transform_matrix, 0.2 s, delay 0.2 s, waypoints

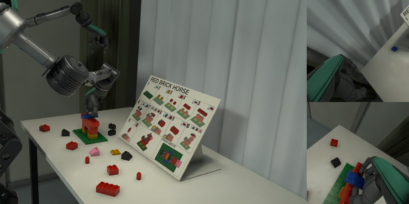R 416 41 94, -14 -10 -99, -6 99 -9, 24, tips 17 20 107, 17 74 108, 7 45 63, -10 42 56, -22 41 52. L 545 298 325, -1 0 -100, -98 18 1, 29, tips 15 -17 124, 15 -77 125, 6 -44 74, -10 -40 66, -21 -39 59. Camera -11 -1219 537, 48 83 -27, 87 -49 6
right matrix: -0.988 -0.062 -0.139 0.416 -0.048 0.994 -0.098 0.041 0.144 -0.090 -0.985 0.094; gripper: 0.024; thumb: 0.017 0.020 0.107; index: 0.017 0.074 0.108; middle: 0.007 0.045 0.063; ring: -0.010 0.042 0.056; little: -0.022 0.041 0.052
left matrix: -0.182 -0.983 -0.007 0.545 -0.983 0.182 -0.003 0.298 0.004 0.007 -1.000 0.325; gripper: 0.029; thumb: 0.015 -0.017 0.124; index: 0.015 -0.077 0.125; middle: 0.006 -0.044 0.074; ring: -0.010 -0.040 0.066; little: -0.021 -0.039 0.059

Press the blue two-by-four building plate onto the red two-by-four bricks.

right matrix: -0.995 -0.057 -0.076 0.418 -0.054 0.997 -0.049 0.040 0.078 -0.045 -0.996 0.098; gripper: 0.015; thumb: 0.017 0.027 0.105; index: 0.017 0.067 0.106; middle: 0.007 0.044 0.074; ring: -0.010 0.040 0.066; little: -0.021 0.040 0.059
left matrix: -0.182 -0.983 -0.006 0.545 -0.983 0.182 0.000 0.298 0.001 0.006 -1.000 0.326; gripper: 0.028; thumb: 0.015 -0.016 0.124; little: -0.022 -0.039 0.059
